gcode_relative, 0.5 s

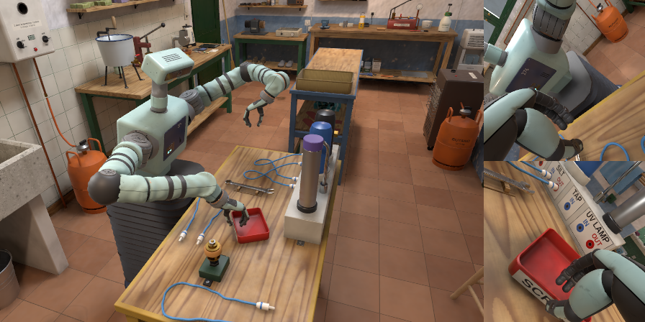R 468 -259 900, 0 0 -100, 90 43 0, 22, tips 13 22 104, 18 57 105, 3 57 105. L 413 163 1082, 4 -13 -99, 96 26 0, 23, tips 13 -22 104, 20 -57 105, 5 -57 105. Base. Camera 771 -1090 1662, -27 82 -50, 95 30 -2

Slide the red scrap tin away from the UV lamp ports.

T1 G91 G1 X-0.3 Y-9.1 Z96.1 A0.1 B0.0 C-16.5 S21.8
T2 G91 G1 X0.0 Y0.0 Z0.0 A0.0 B0.0 C0.0 S22.8
